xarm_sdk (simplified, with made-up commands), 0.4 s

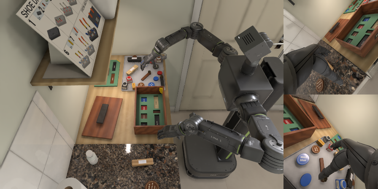R 566 -273 143, 1 0 -100, 97 23 1, 81, tips 13 -11 103, 20 89 104, 5 90 105, -9 34 56, -18 33 50. L 468 284 191, 0 0 -100, -97 25 0, 81, tips 13 10 103, 18 -89 104, 3 -90 105, -11 -90 102, -24 -88 86. Base. Camera 576 732 1088, 3 -63 -78, -100 -1 -3
right.set_servo_cartesian([566.3, -273.2, 142.7, 179.7, 0.1, 103.4])
right.set_gripper_position(850)
right.move_thumb(12.7, -10.6, 103.2)
right.move_index(19.7, 88.9, 104.3)
right.move_middle(5.5, 89.6, 105.3)
right.move_ring(-8.6, 33.5, 55.6)
right.move_little(-18.3, 32.5, 50.3)
left.set_servo_cartesian([468.0, 283.8, 191.1, 179.8, 0.0, -104.4])
left.set_gripper_position(850)
left.move_thumb(12.7, 10.3, 103.3)
left.move_index(17.8, -89.0, 104.3)
left.move_middle(3.4, -89.5, 105.3)
left.move_ring(-10.6, -90.1, 102.1)
left.move_little(-23.7, -87.9, 85.7)
base.move(0.0, 0.0, 0.0)

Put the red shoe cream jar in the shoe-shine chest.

right.set_servo_cartesian([666.4, -272.7, 112.3, 175.2, 0.0, 106.4])
right.set_gripper_position(646)
right.move_thumb(12.7, 3.0, 104.2)
right.move_index(19.7, 72.7, 105.5)
right.move_middle(5.4, 75.8, 105.3)
right.move_ring(-8.7, 33.6, 55.6)
right.move_little(-18.0, 32.6, 50.7)
left.set_servo_cartesian([468.4, 284.0, 190.5, 179.7, -0.1, -104.4])
